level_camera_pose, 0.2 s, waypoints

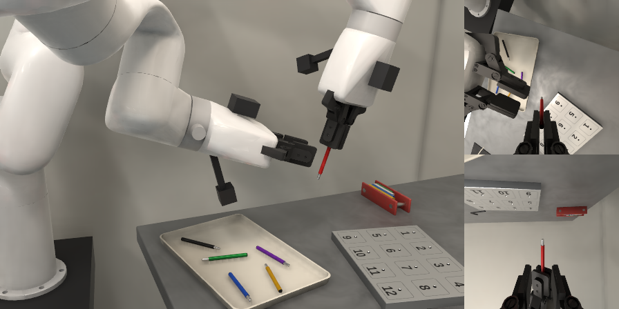R 96 235 723, 92 31 23, -24 0 97, 26. L 160 210 740, -29 96 -7, 69 26 68, 5. Camera 395, 0 32 95, 100 -1 0
R524559431592531523476500597026 L540552435471596493569526568005

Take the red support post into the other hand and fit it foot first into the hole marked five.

R517556423592532522477499597026 L548555435478597495570519569000
